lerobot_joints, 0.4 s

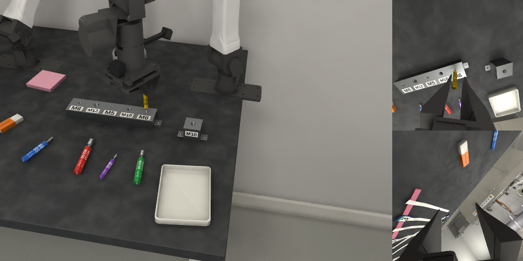R joints -17 -48 149 31 76 31, 292 -302 106, 75 3 -66, 43 74 53, 75. L joints 43 5 108 67 91 13, 238 123 84, 2 1 -100, 50 87 2, 25. Camera 916 328 585, -74 -9 -66, -16 99 4
{"right_j1.pos": -16.6, "right_j2.pos": -47.8, "right_j3.pos": 149.4, "right_j4.pos": 31.0, "right_j5.pos": 75.7, "right_j6.pos": 31.3, "right_grip.pos": 100, "left_j1.pos": 43.3, "left_j2.pos": 4.7, "left_j3.pos": 108.0, "left_j4.pos": 66.7, "left_j5.pos": 91.2, "left_j6.pos": 13.4, "left_grip.pos": 33}

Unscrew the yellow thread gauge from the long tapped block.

{"right_j1.pos": -16.6, "right_j2.pos": -47.8, "right_j3.pos": 149.4, "right_j4.pos": 31.0, "right_j5.pos": 75.7, "right_j6.pos": 31.3, "right_grip.pos": 100, "left_j1.pos": 49.8, "left_j2.pos": 4.4, "left_j3.pos": 108.5, "left_j4.pos": 66.7, "left_j5.pos": 91.0, "left_j6.pos": -30.3, "left_grip.pos": 33}
